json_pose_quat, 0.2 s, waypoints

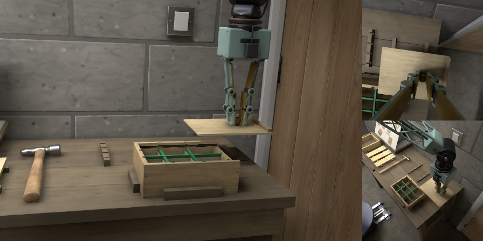R 704 -668 127, 1 -1 -100, 0 -100 1, 20. Camera -332 -217 389, 93 -26 -25, -26 -97 6
{"arm": {"position": [0.704, -0.668, 0.127], "rotation": [0.005, 1.000, 0.000, 0.005], "gripper": 0.020}}

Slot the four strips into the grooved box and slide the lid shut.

{"arm": {"position": [0.645, -0.695, 0.128], "rotation": [0.001, 1.000, -0.001, 0.000], "gripper": 0.000}}
